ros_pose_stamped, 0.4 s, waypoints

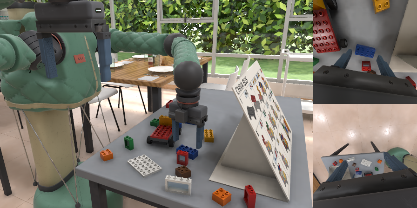R 598 -699 1065, 0 0 -100, -100 3 0, 107. L 749 -390 791, 0 0 -100, 93 -37 0, 74. Base. Camera 874 -1083 1154, -29 90 -32, 95 30 -2
right_pose: {position: {x: 0.5982, y: -0.6990, z: 1.0648}, orientation: {x: 0.697, y: -0.717, z: -0.001, w: 0.002}}
right_gripper: {position: 0.1074}
left_pose: {position: {x: 0.7491, y: -0.3896, z: 0.7909}, orientation: {x: 0.828, y: 0.560, z: 0.002, w: 0.000}}
left_gripper: {position: 0.0743}
base: {forward: 0.0000, left: 0.0000, turn_left: 0.000}

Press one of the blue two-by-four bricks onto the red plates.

right_pose: {position: {x: 0.5982, y: -0.6987, z: 1.0650}, orientation: {x: 0.697, y: -0.717, z: -0.001, w: 0.002}}
left_pose: {position: {x: 0.7496, y: -0.3901, z: 0.7732}, orientation: {x: 0.828, y: 0.560, z: 0.002, w: 0.001}}
base: {forward: 0.0000, left: 0.0001, turn_left: 0.000}
